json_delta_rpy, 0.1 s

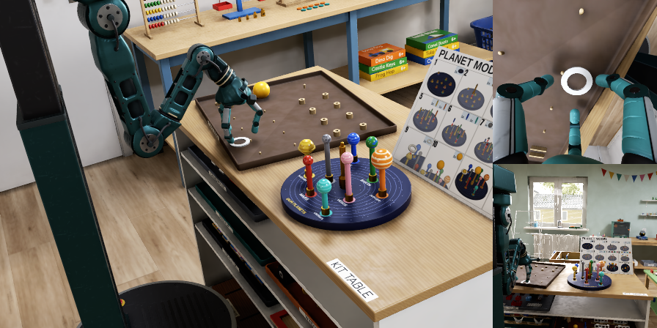R 372 26 38, -1 1 -100, -98 20 1, 76, tips 0 -47 152, 40 23 153, -40 23 153. Base. Camera -9 -1519 755, 22 86 -46, 94 -31 -12

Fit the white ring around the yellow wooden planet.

{"arm": {"position": {"x": -0.1, "y": 0.1, "z": -5.8}}}
